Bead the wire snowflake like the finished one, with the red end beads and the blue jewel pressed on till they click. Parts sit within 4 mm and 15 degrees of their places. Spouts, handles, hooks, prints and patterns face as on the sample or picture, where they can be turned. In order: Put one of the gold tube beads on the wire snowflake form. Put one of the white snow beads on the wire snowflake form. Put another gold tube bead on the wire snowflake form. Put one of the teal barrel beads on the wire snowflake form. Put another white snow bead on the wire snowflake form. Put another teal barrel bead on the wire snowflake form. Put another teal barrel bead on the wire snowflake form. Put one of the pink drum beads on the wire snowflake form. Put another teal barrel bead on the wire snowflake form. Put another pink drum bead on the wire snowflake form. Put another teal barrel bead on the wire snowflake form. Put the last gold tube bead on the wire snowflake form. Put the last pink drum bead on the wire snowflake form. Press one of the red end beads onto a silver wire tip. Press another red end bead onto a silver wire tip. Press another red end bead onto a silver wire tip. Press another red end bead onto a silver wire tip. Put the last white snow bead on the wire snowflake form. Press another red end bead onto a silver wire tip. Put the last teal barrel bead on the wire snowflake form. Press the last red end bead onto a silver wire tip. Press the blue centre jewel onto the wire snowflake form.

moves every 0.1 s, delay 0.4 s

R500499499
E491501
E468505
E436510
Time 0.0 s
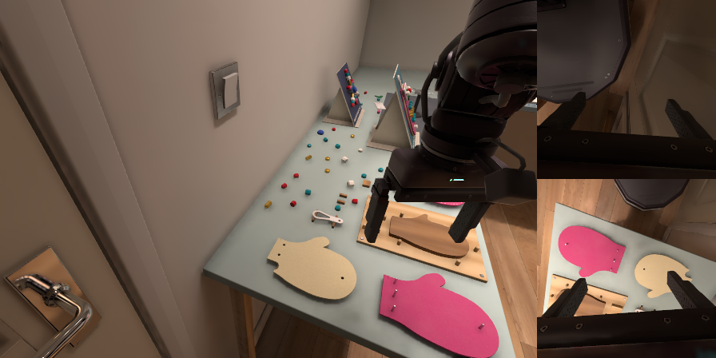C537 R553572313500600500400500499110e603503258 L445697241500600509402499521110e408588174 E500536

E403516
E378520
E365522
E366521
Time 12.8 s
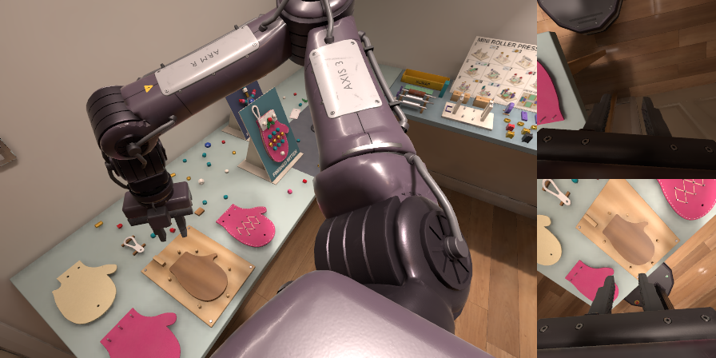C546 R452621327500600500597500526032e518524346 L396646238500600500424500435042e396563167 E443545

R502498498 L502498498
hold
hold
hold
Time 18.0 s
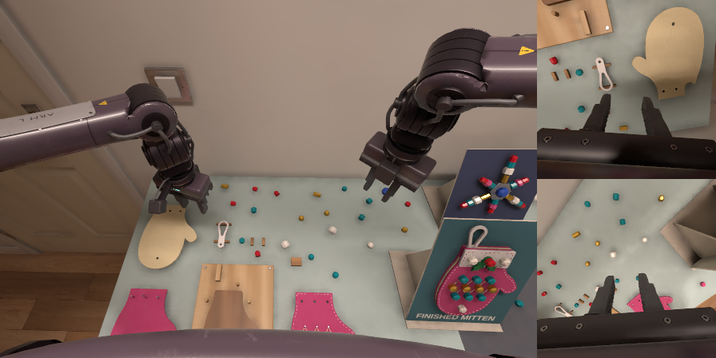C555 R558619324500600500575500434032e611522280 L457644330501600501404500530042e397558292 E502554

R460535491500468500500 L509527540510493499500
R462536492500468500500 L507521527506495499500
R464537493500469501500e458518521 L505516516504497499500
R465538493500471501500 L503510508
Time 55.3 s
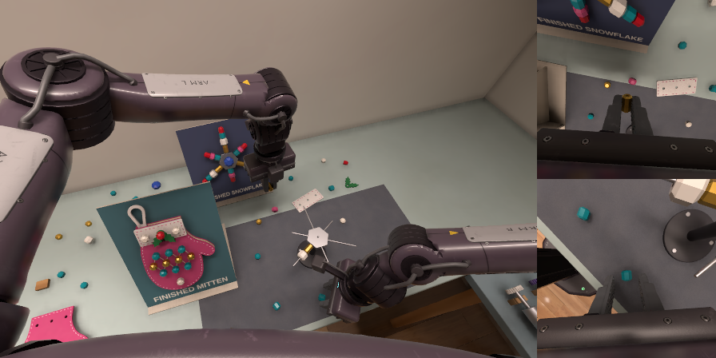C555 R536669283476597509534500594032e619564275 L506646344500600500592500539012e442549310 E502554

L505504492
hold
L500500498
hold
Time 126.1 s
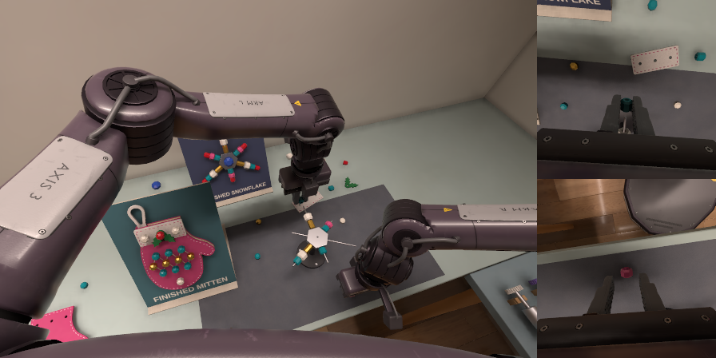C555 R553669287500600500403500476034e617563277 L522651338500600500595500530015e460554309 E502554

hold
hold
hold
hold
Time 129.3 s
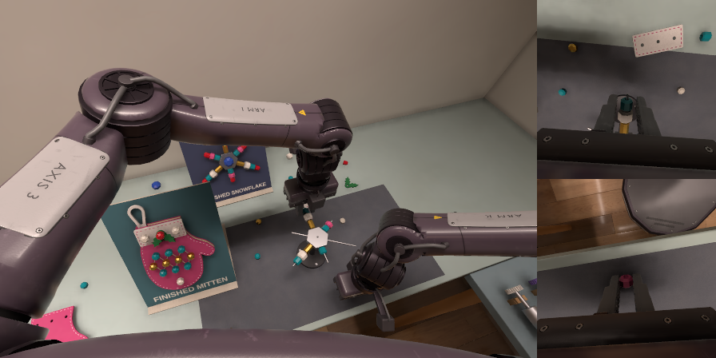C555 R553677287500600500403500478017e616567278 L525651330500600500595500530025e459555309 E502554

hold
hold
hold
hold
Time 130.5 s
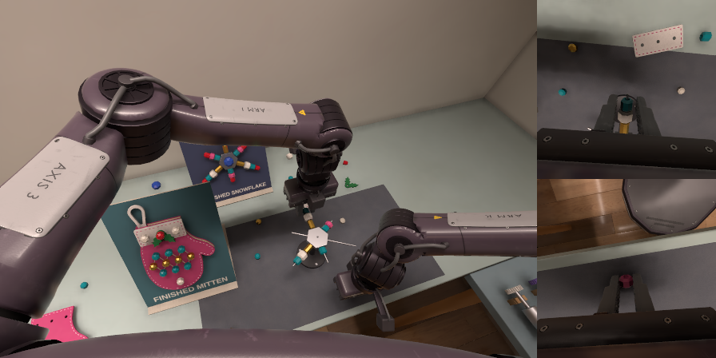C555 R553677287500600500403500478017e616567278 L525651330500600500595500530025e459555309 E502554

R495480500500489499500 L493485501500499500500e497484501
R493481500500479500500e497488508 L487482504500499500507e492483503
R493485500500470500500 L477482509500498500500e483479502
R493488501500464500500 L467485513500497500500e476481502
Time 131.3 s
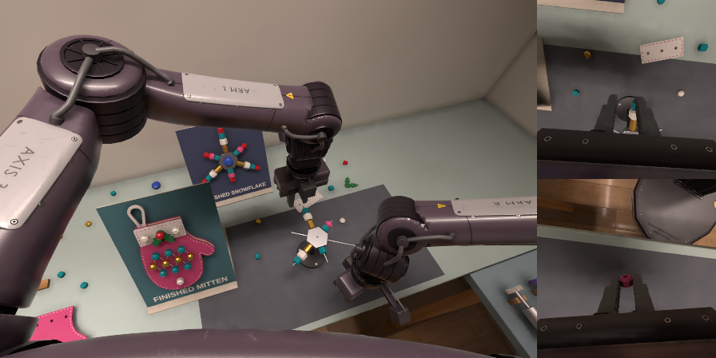C555 R550667287500600500417500444017e615562280 L517642333500600500595500533025e454546310 E502554

R494492500500462500500 L438501512
R495492499500462500500e493490508 L437502508501501501500
R495492499500461500500e491488509 L436504503
R495492500500461500500 L436505498502500501500
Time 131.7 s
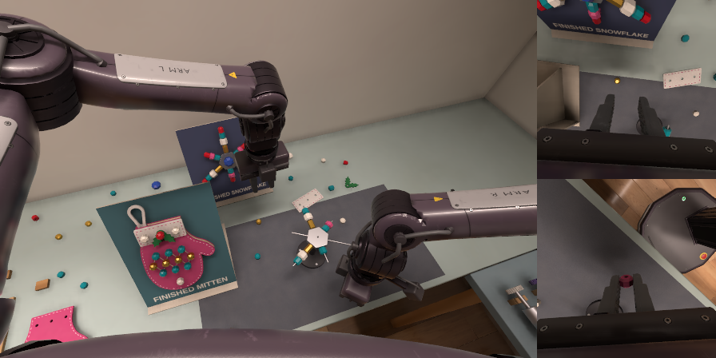C555 R548663287500600500462500407017e613558283 L495639342500600501594500534032e437541309 E502554

R494493500500462500500 L437506494
R495493500500462500500 L438507491502500501500
R495493500500461500500 L438508490502500501500
R495492500500461500500e493490508 L438508489502500501500
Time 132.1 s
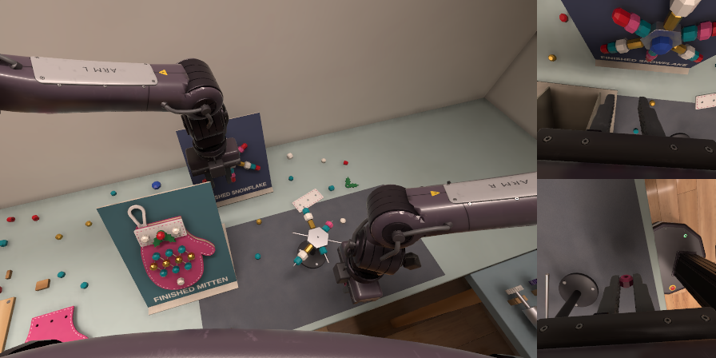C555 R546660288500600500521500402017e611555286 L467641345499600503595500532032e417539303 E502554

R495492500500461500500e493488507 L439509489503500501500e465510466
R495492500500462501500e492489506 L439509488503500501500e465518462
R494492500500462501500 L438510488502499501500e471519463
R494492502501462500500 L439510488502499501500e475514462
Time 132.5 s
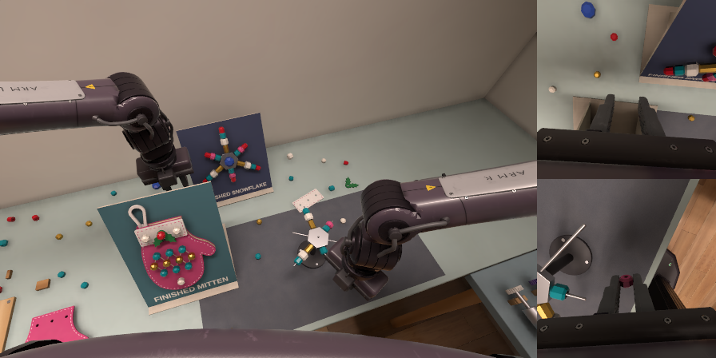C555 R544657288500600499571499430017e609552289 L440645341498600506595500532032e398540292 E502554

R494492502500463500500 L439510488503500501500
R493492503500465500500 L439509488503500502500
R493494505500474500500 L440509488503500502500
R494497506500484500500 L441510488503500501500
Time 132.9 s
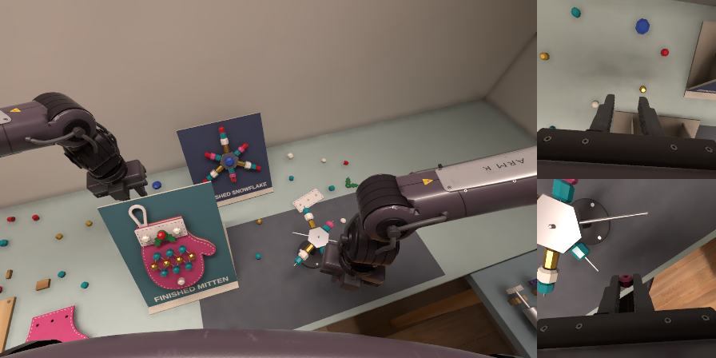C555 R542654289500600500598500482017e606546292 L413649336497600509594500533032e383546274 E502554

R496499505500493501500 L440510488503500501500
R498501503500498501500 L440510488503500501500
L440510488503500502500
L440510488503500502500
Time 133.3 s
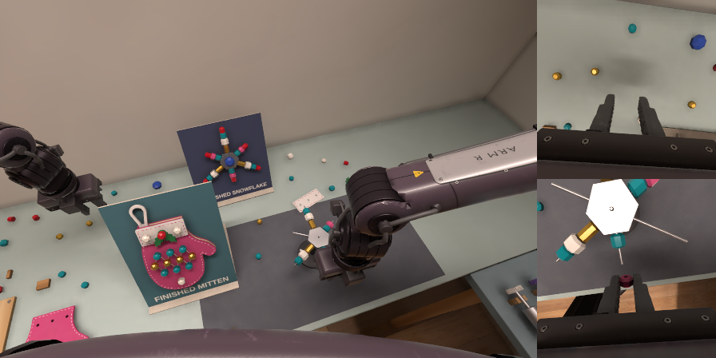C555 R539651291501600500596500526017e601543295 L386654331496599514594500533032e375550259 E502554

L440511488503500501500
L441511488504500501500
R501500500 L443511488503500502500
L446511488503500502500
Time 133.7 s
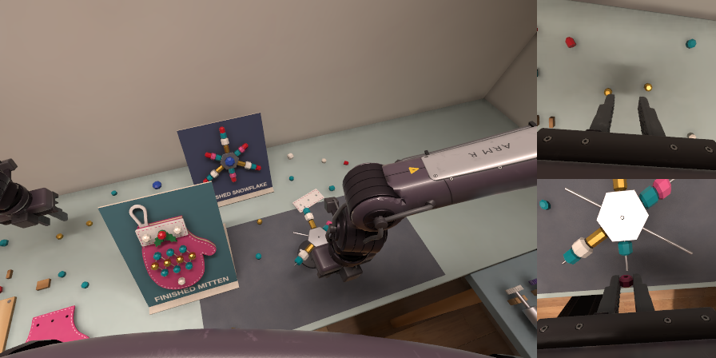C555 R538651293500600500595500531017e601543295 L359659326494598518594500533032e373552250 E502554

L455510489
L466508490502500501500
L479506494
L488503495
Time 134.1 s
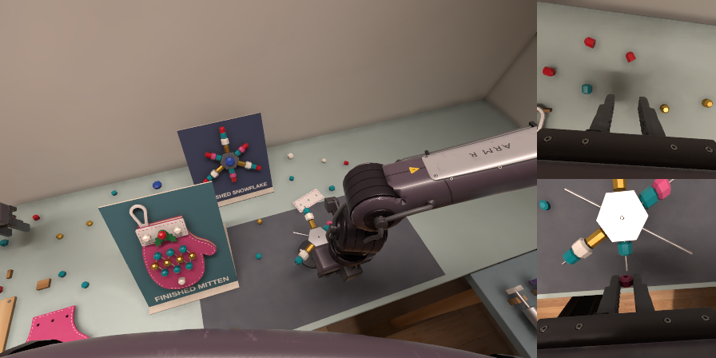C555 R538651293500600500595500530017e601543295 L333665321493597522595500533032e374554252 E502554

L496501497
hold
hold
hold
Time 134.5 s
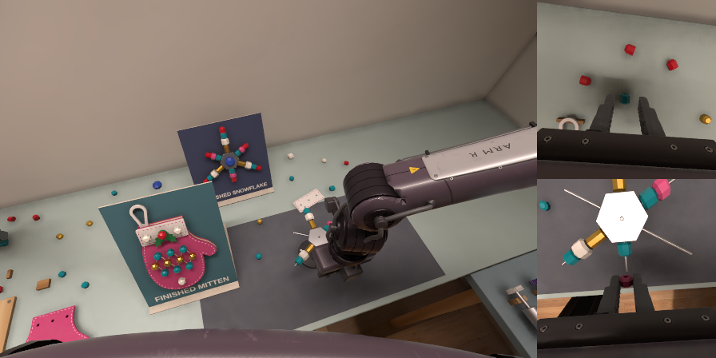C555 R538651293500600500595500530017e601543295 L319669318492597524595500532032e376560259 E502554

hold
hold
R502500499 L502498499
R503500499 L503498499
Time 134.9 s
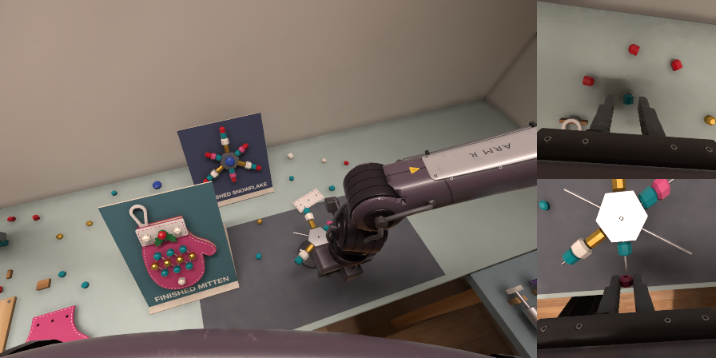C555 R538651293500600500595500530017e601543295 L318669317492597524595500532032e377561259 E502554

L503498499
hold
hold
hold
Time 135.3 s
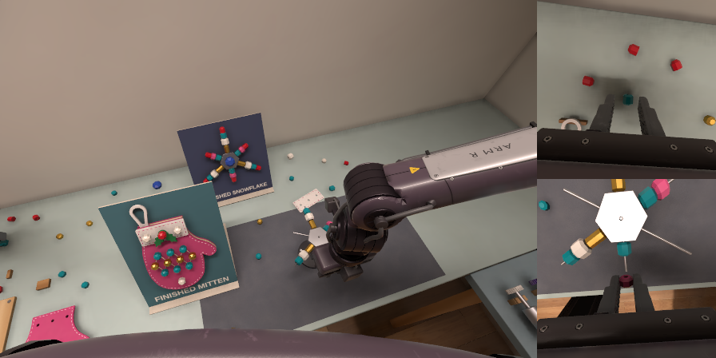C555 R538651293500600500595500530017e601543295 L318669317492597524595500533032e377560259 E502554

hold
hold
hold
hold
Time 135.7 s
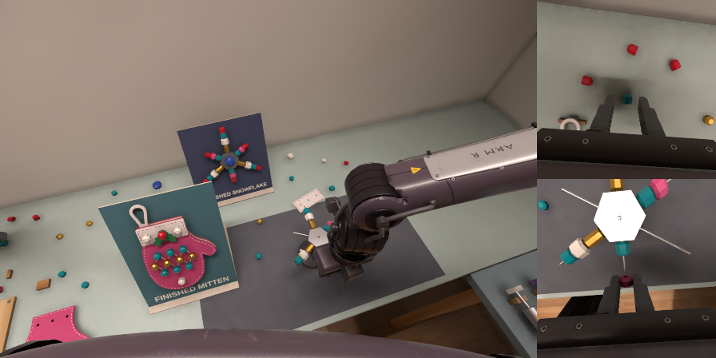C555 R538652293500600500595500530017e601543295 L319669318492597524595500533032e376560259 E502554

hold
hold
hold
hold
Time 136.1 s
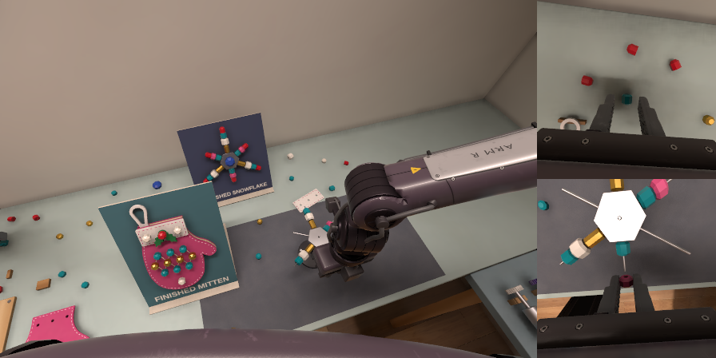C555 R538651293500600500595500530017e601543295 L319669318492597524595500533032e376560259 E502554

hold
hold
hold
hold
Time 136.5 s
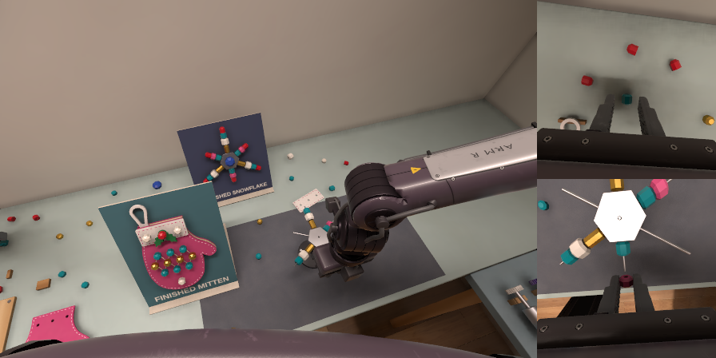C555 R538651293500600500595500530017e601543295 L319669318492597524595500533032e376560259 E502554

hold
hold
hold
hold
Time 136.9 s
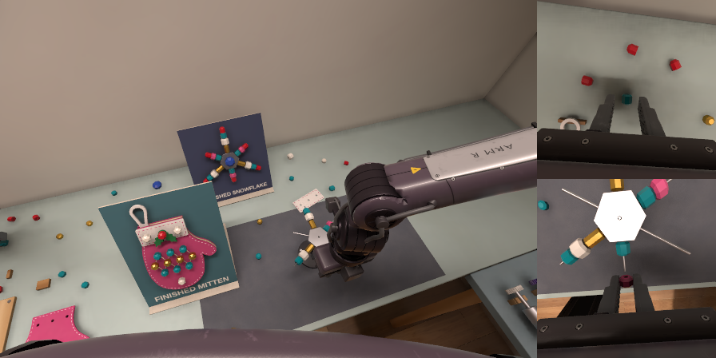C555 R538651293500600500595500530017e601543295 L319669318492597524595500533032e376560259 E502554

hold
hold
hold
hold
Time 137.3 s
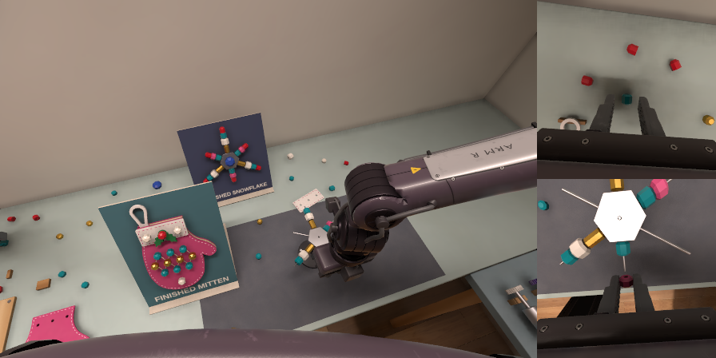C555 R538651293500600500595500530017e601543295 L319669318492597524595500533032e376560259 E502554

hold
hold
hold
hold
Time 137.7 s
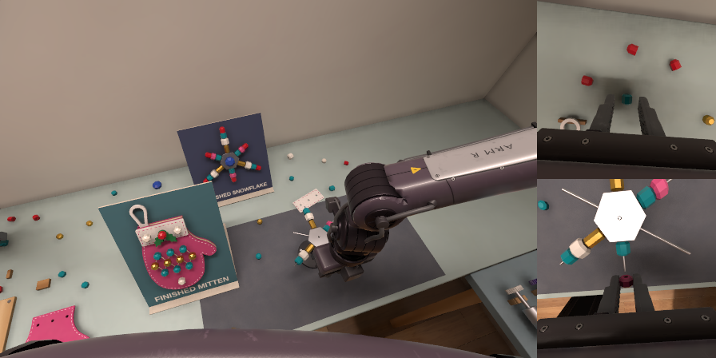C555 R538651293500600500595500530017e601543295 L319669318492597524595500533032e376560259 E502554

hold
hold
hold
hold
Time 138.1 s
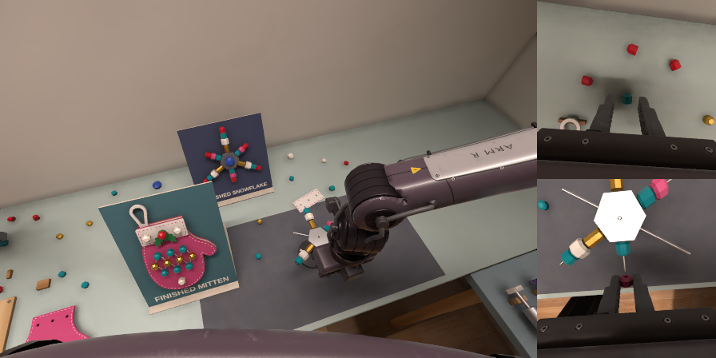C555 R538651293500600500595500530017e601543295 L319669318492597524595500533032e376560259 E502554

hold
hold
hold
hold
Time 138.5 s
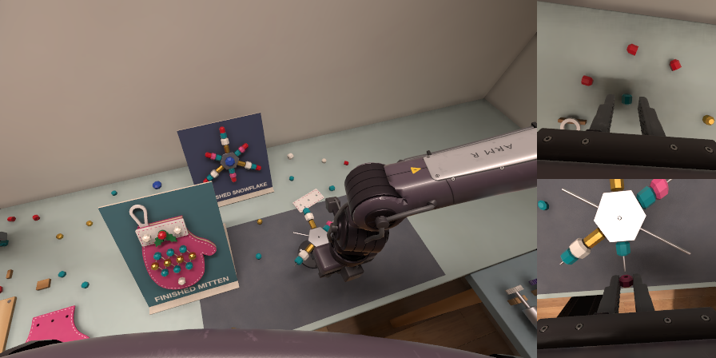C555 R538651293500600500595500530017e601543295 L319669318492597524595500533032e376560259 E502554

hold
hold
hold
hold
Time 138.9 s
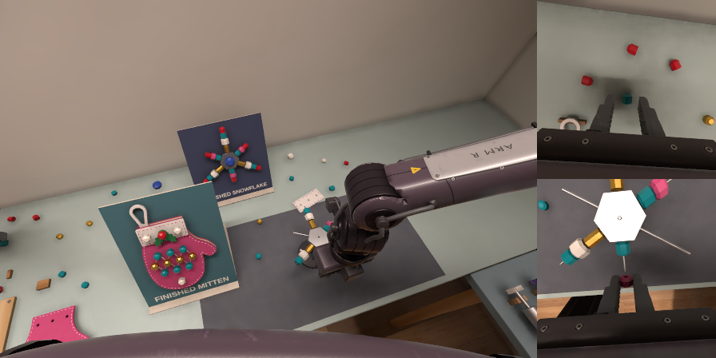C555 R538651293500600500595500530017e601543295 L319669318492597524595500533032e376560259 E502554

hold
hold
hold
hold
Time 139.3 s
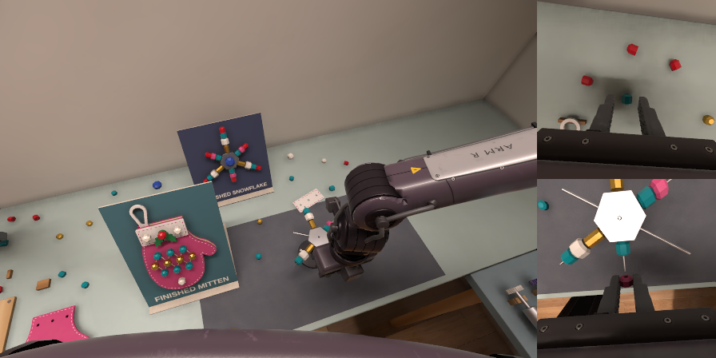C555 R538651293500600500595500530017e601543295 L319669318492597524595500533032e376560259 E502554

hold
hold
hold
hold
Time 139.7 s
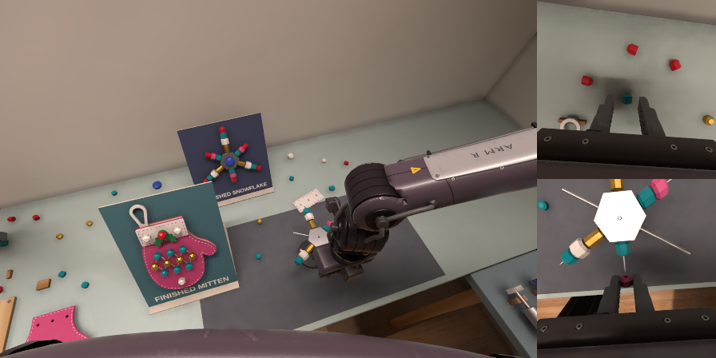C555 R538651293500600500595500530017e601543295 L319669318492597524595500533032e376560259 E502554

hold
R501500500 L502503498501499500500
R500500501 L502508498501498500500
R500499502 L502511498500498500500
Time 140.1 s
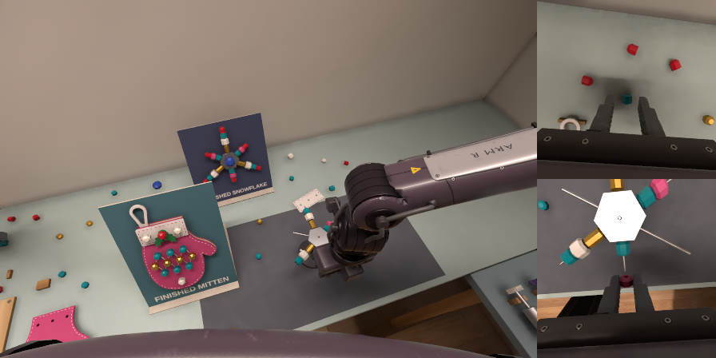C555 R538651293500600500595500530017e601543295 L319669318492597524595500533032e376560259 E502554

R500499503 L502512499500498500500
R500500504 L502510499
R499500504 L502505499
R499500504 L502501499500500501500
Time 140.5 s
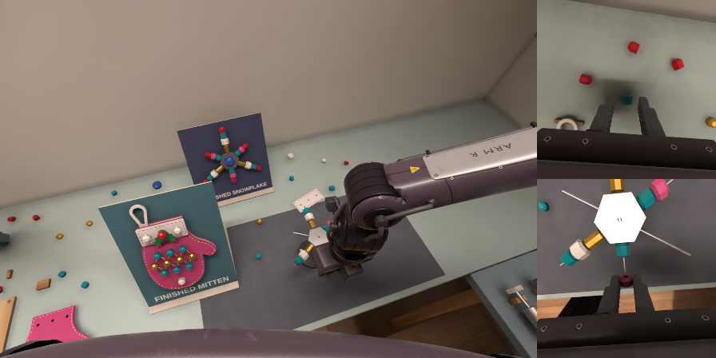C555 R538652293500600500595500530017e601543295 L319672317492597524594500534032e377561259 E502554

R499499505 L501499499500500501468
R499499506
R498500507
R498500506
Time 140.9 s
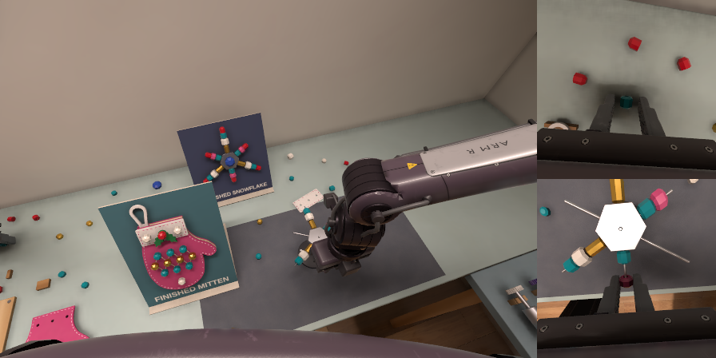C555 R537652295500600500595500530017e601543295 L319676317491597524593500536032e378565261 E502554

R499499504500500500510
hold
hold
R501500499
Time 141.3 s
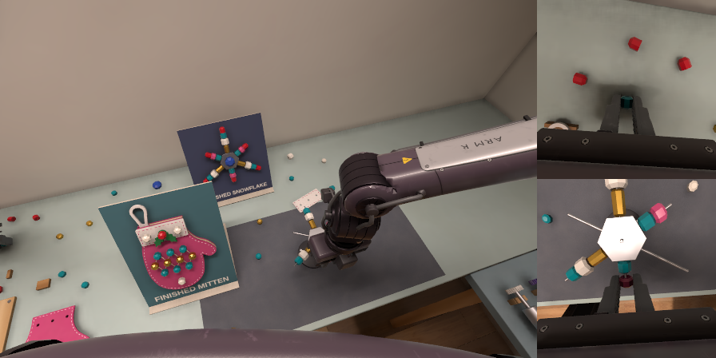C555 R536652299500600500595500530017e599543296 L319676317491597524593500536015e378565261 E502554

hold
hold
hold
hold
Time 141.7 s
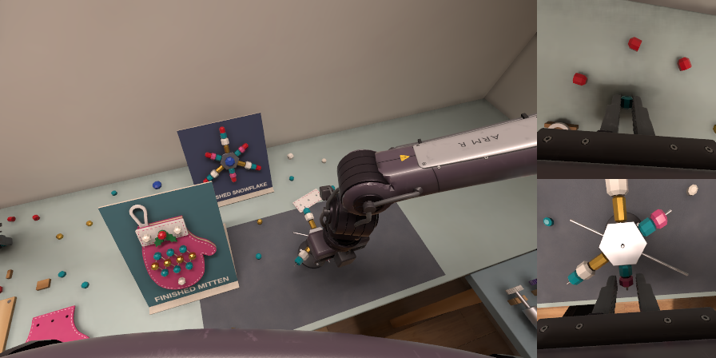C555 R536651300500600499595500530027e599543296 L319676317491597524593500536015e378565261 E502554

hold
hold
hold
hold
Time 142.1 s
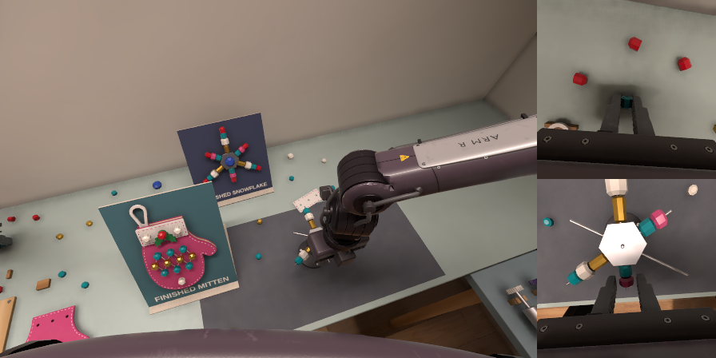C555 R536652300500600500595500530027e599543297 L319676317491597524593500536015e378565261 E502554

hold
hold
hold
hold
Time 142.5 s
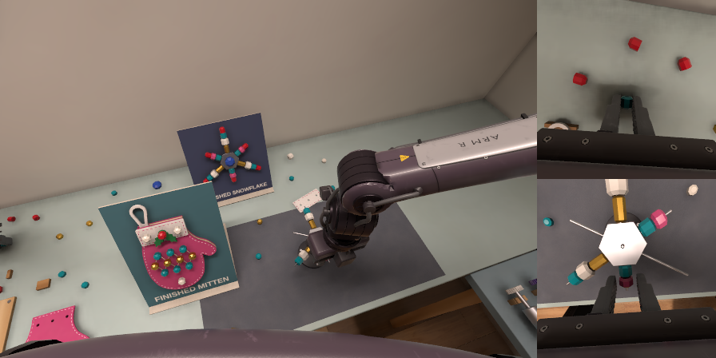C555 R536652300500600500595500530027e599543297 L319676317491597524593500536015e378565261 E502554

hold
hold
hold
hold
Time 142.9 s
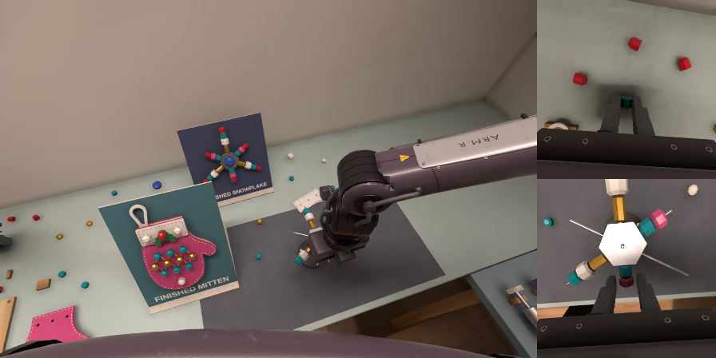C555 R536652300500600500595500530027e599543297 L319676317491597524593500536015e378565261 E502554

hold
hold
hold
hold
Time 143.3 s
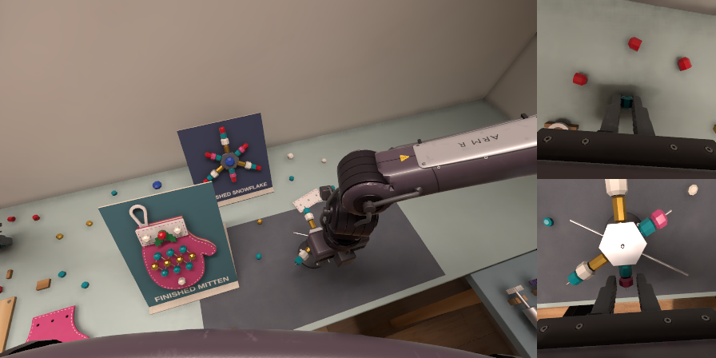C555 R536652300500600500595500530027e599543297 L319676317491597524593500536015e378565261 E502554

hold
hold
hold
hold
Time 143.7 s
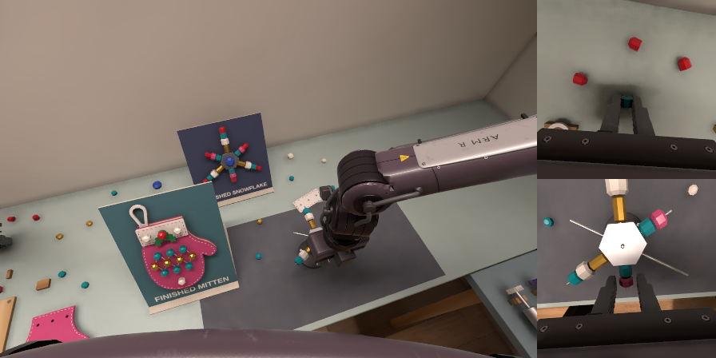C555 R536652300500600500595500530027e599543297 L319676317491597524593500536015e378565261 E502554

hold
hold
hold
hold
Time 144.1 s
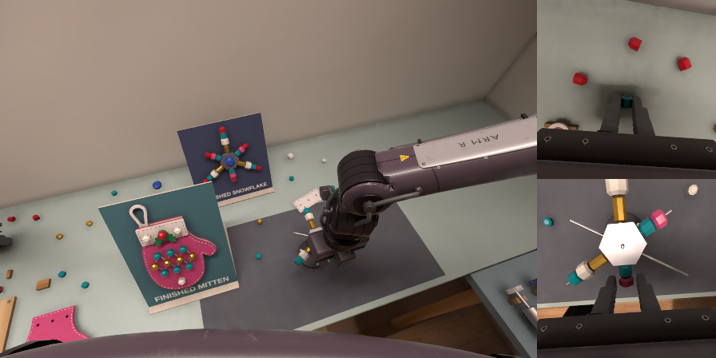C555 R536652300500600500595500530027e599543297 L319676317491597524593500536015e378565261 E502554

hold
hold
hold
hold
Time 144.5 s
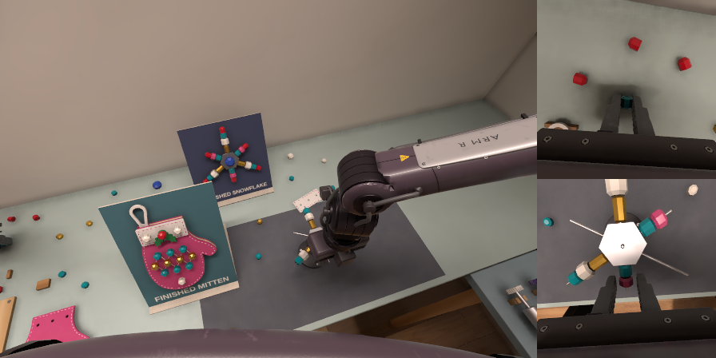C555 R536652300500600500595500530027e599543297 L319676317491597524593500536015e378565261 E502554

hold
hold
hold
hold
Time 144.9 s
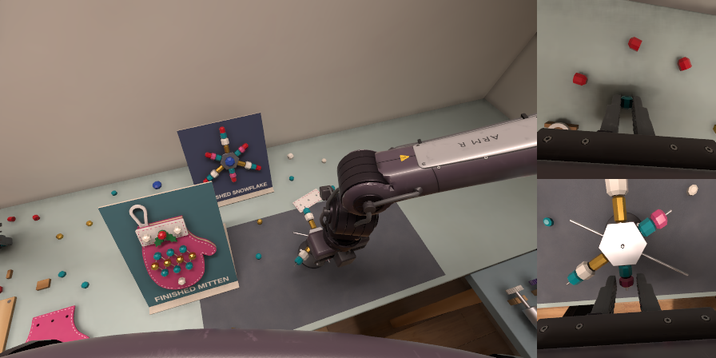C555 R536652300500600500595500530027e599543297 L319676317491597524593500536015e378565261 E502554

hold
hold
hold
hold
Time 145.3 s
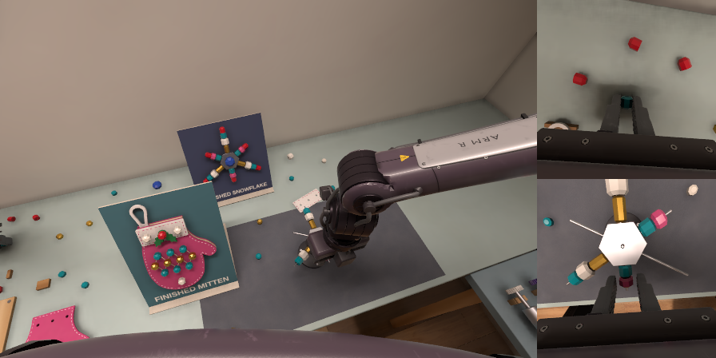C555 R536652300500600500595500530027e599543297 L319676317491597524593500536015e378565261 E502554

hold
hold
hold
R501499499 L501497498
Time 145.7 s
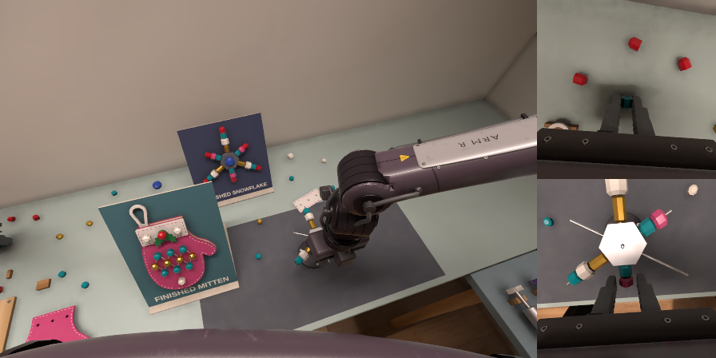C555 R536652300500600500595500530027e599543297 L319676317491597524593500536015e378565261 E502554

R501495499 L503491498
R501489499 L507485498500501500500
R499483498501505500500e499489499 L519479501499505499500
R496480497501513500503e497488500 L533477505497511499500
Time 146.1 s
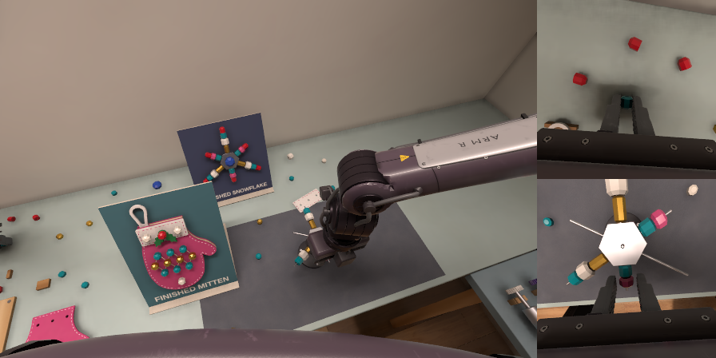C555 R536652300500600500595500530027e599543297 L319676317491597524593500536015e378565261 E502554

R495482497500524500500 L544480508494519499500
R494486498500533500500 L549484510492525499500
R494489498500538500500 L550487510492527499500
R494491497500539500500 L549489510492528500500
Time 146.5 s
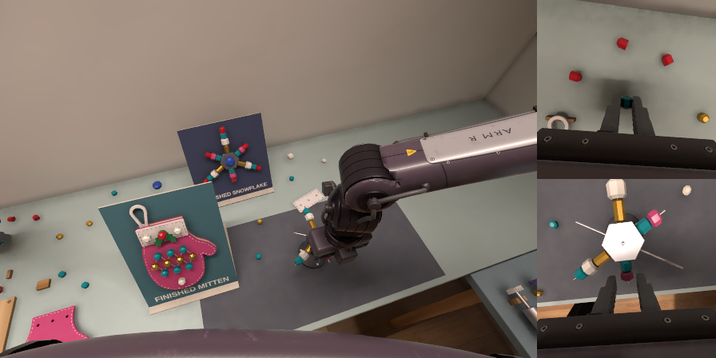C555 R536646299500600500597500525027e600540296 L325670318493597524595500530015e376559257 E502554

R494491496500539500500e495500503 L548490509492529501500
R495490496500539500500e496498502 L548491508492528502500
R494490497500538500500e495500503 L545493507493523502500
R494491497500538500500e494501504 L539496507495518502500e506500517
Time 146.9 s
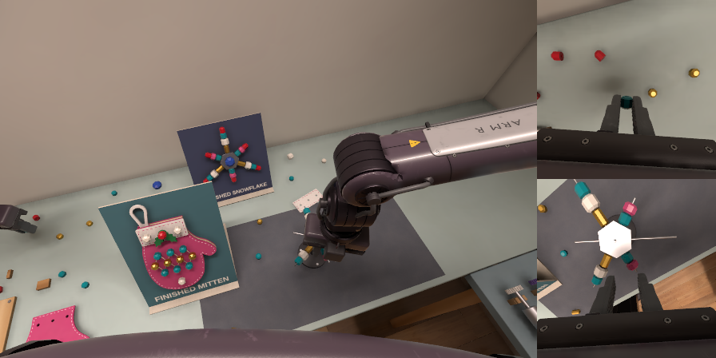C555 R532640299500600500597500474030e599539296 L345663322500599514600501493015e375554255 E502554

R493491497500537500500e491494504 L530499506497512501500
R492492496500534500500e488490504 L521503503498506500500
R491495496500526500500e490492504 L511504502499502500500
R492499496500516500500 L505504500
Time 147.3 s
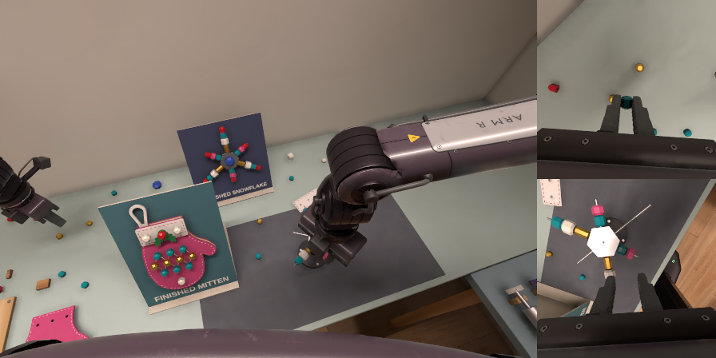C555 R529636297500600500567500425030e598539297 L365660327501600503590501456015e376552261 E502554

R496502497500507500500
R499504498
hold
hold
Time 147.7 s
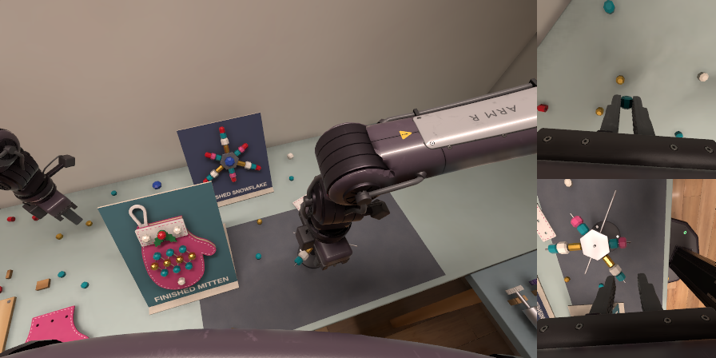C555 R526633296500600500528500404030e594535298 L373661329500600500585500448015e378553265 E502554

hold
hold
hold
B497504496
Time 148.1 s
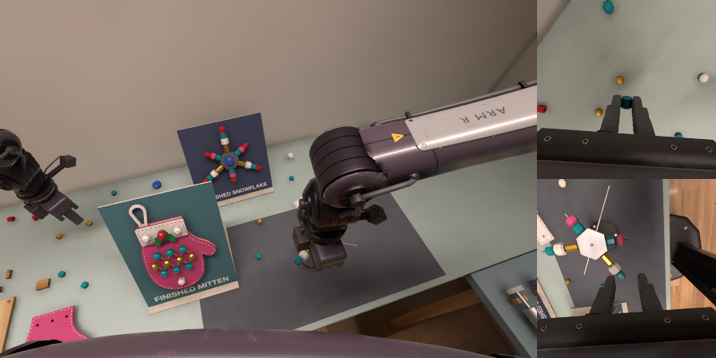C555 R525634296500600500524500403030e592536299 L373662329500600500586500448015e378553265 E502554

B490512487
B481522475
B474531465
B468539458
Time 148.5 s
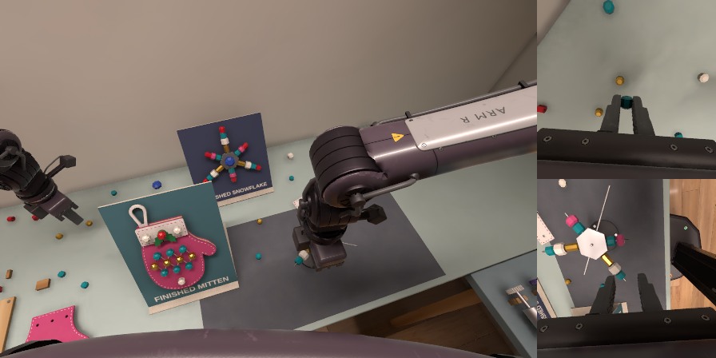C555 R525634296500600500524500403030e592536299 L373662329500600500586500448015e378553265 E502554

B464545452
B462548449
B463547449
B465543452
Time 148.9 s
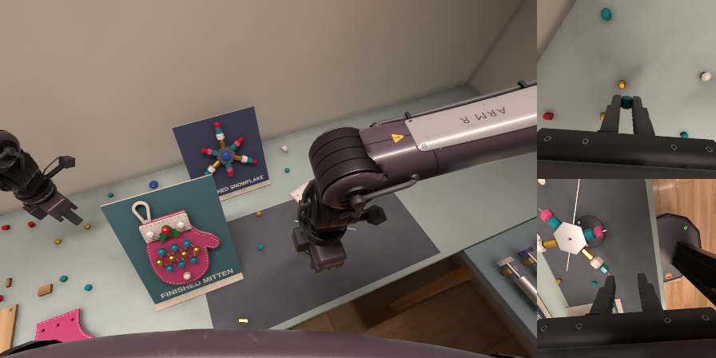C556 R524634295500600500524500403030e591536302 L372661328500600500586500448015e378553263 E502554

B470538458
B475531466
B482522476
B490511487
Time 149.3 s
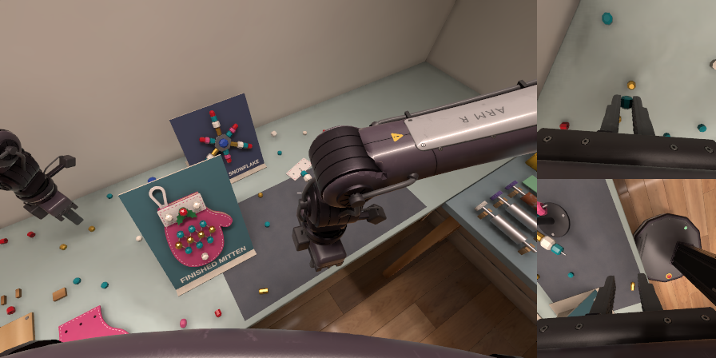C555 R525634296501600500524500403030e593536304 L373662329500600500586500448015e380553265 E502554

hold
hold
hold
hold
